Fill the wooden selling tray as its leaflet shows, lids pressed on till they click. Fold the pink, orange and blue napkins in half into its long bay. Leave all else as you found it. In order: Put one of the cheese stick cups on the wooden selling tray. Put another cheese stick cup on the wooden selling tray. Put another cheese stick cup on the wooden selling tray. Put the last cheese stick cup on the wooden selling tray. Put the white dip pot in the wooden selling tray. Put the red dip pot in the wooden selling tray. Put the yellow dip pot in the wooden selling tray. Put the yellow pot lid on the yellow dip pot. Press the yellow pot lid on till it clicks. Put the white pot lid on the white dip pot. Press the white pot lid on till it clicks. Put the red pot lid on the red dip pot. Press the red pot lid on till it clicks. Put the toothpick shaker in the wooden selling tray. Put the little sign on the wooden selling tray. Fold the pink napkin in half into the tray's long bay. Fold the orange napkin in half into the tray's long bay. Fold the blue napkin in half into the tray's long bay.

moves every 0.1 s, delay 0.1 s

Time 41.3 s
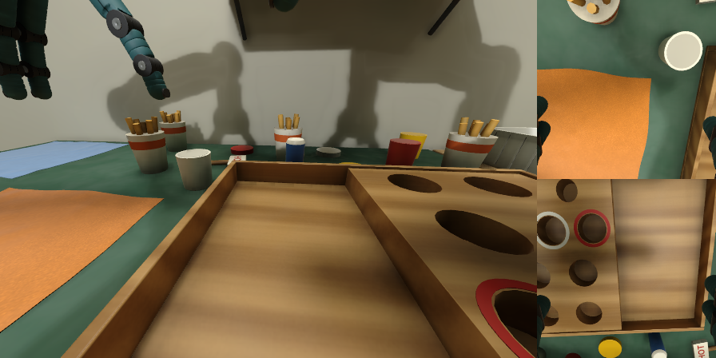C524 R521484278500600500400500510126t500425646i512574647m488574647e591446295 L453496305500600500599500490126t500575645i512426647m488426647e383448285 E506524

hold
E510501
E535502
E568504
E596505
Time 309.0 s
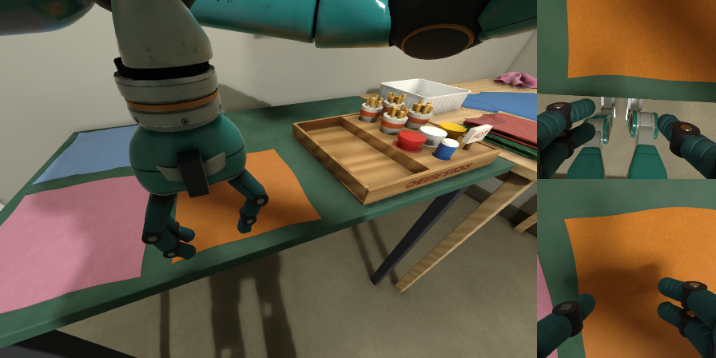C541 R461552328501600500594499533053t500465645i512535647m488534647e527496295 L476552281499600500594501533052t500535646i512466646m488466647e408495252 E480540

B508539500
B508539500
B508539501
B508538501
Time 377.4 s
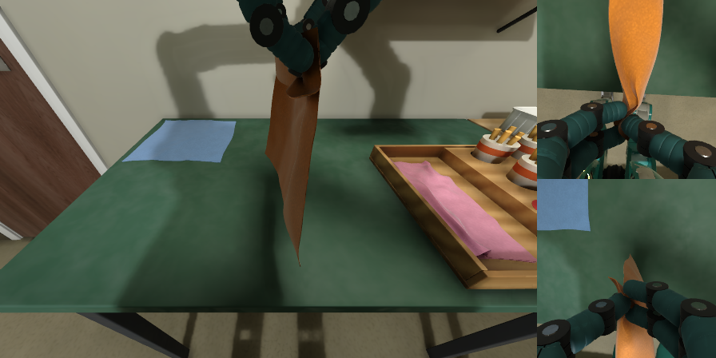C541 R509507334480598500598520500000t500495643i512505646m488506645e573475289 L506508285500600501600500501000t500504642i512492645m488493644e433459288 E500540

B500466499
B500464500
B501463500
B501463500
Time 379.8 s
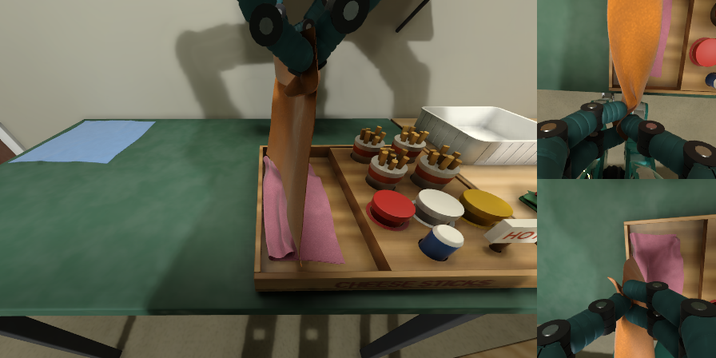C540 R508505328480598500598520498000t500495643i512505646m488506645e572472282 L505505279500600501600500499000t500504642i512492645m488493644e432456284 E500540

hold
hold
hold
hold
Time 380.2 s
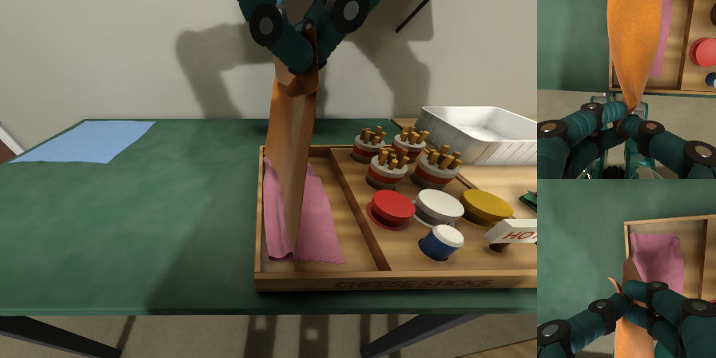C540 R508505328480598500598520498000t500495643i512505646m488506645e572472282 L505505279500600501600500499000t500504642i512492645m488493644e432456284 E500540

hold
hold
hold
hold
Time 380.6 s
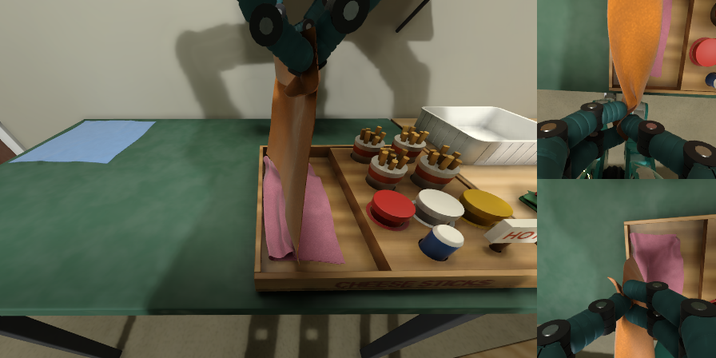C540 R508505328480598500598520498000t500495643i512505646m488506645e572472282 L505505279500600501600500499000t500504642i512492645m488493644e432456284 E500540

hold
hold
hold
hold
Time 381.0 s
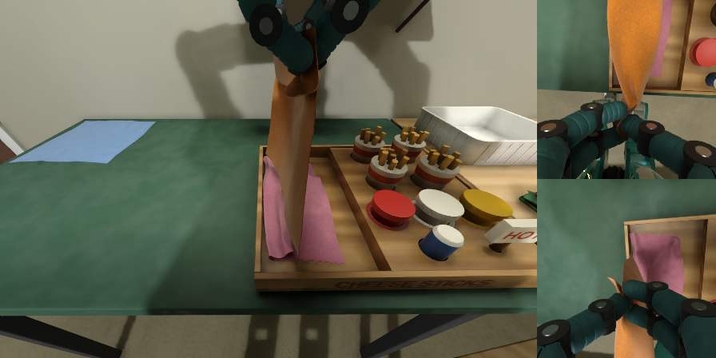C540 R508505328480598500598520498000t500495643i512505646m488506645e572472282 L505505279500600501600500499000t500504642i512492645m488493644e432456284 E500540

hold
hold
hold
hold
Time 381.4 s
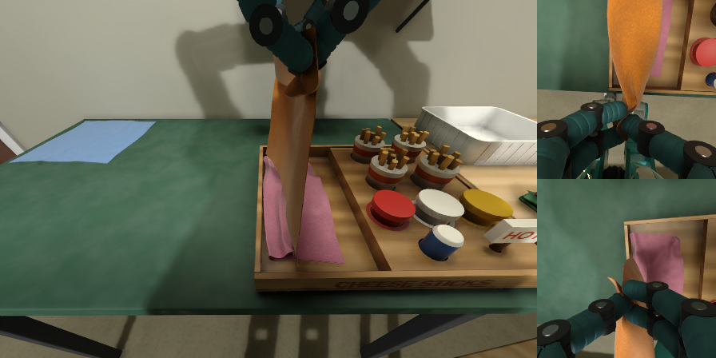C540 R508505328480598500598520498000t500495643i512505646m488506645e572472282 L505505279500600501600500499000t500504642i512492645m488493644e432456284 E500540

hold
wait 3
R501500501500501500500 L497500502500501500500
R503500503500503500500 L494501504500503500500
R505502505500505499500 L490502507500505500500
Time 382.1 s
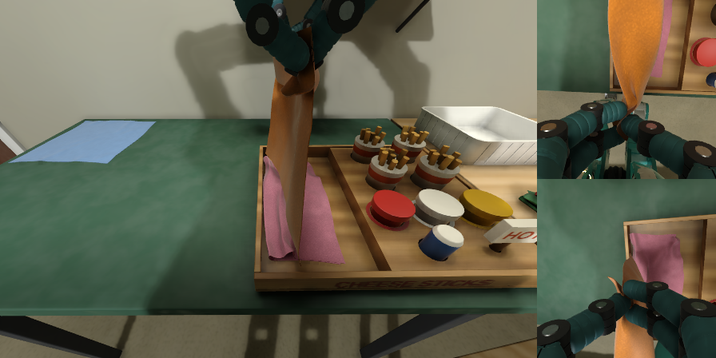C540 R509505329480598500598520496000t500495643i512506646m488506645e572472282 L504505280500600501600500497000t500504642i512492645m488493644e431456283 E500540

R506505506500507498500 L488504508500507500500
R506507506500508498500 L488507508500508500500
R506509506500508499500 L491509507500508500500
R504512504500506499500 L495512505500506500500
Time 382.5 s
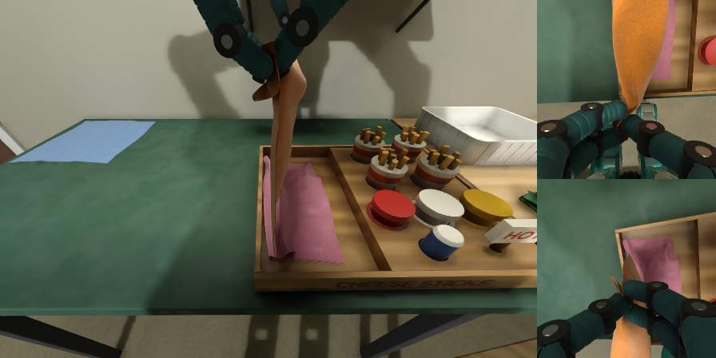C540 R511507331482598502598518487000t500495643i512506646m488506645e573472282 L499507283500600501599501487000t500504642i512492645m488493644e427458283 E500540

R503514502500505499500 L498514503500504500500
R501512501 L499512501500503500500
R501509501 L500509500
R500505500 L501505500
